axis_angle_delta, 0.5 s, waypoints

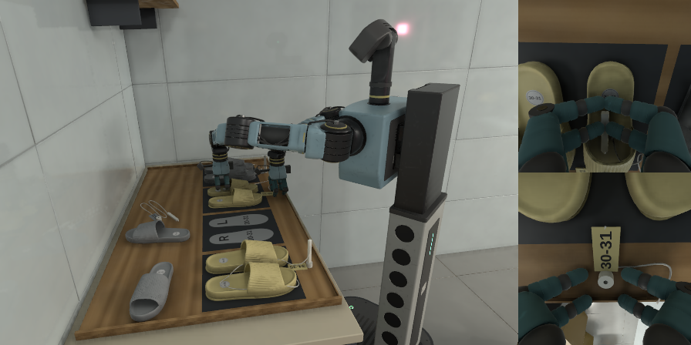R 405 67 4, -1 -2 -100, 76 -65 0, 37, tips 19 -26 111, 19 27 111, -19 24 109, -19 -24 109. L 582 207 24, 0 0 -100, 77 -64 0, 0, tips 19 6 109, 19 -7 109, -19 -8 110, -19 9 110. Base. Camera -381 1054 599, 62 -69 -37, -75 -66 -3

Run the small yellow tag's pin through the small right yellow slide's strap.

right position: 0.0 0.0 2.5; rotation: -0.08 1.00 -0.04 0.8; gripper: 3.0; thumb: 0.0 0.3 -0.1; index: 0.0 -0.4 -0.2; middle: 0.0 -0.4 -0.1; ring: 0.0 0.4 -0.1
left position: 1.2 1.7 0.5; rotation: -0.26 0.04 -0.96 0.5; thumb: 0.0 -0.1 -0.2; index: 0.0 0.2 -0.2; middle: 0.0 0.3 -0.2; ring: 0.0 -0.3 -0.2
base: 0.0 0.0 0.0
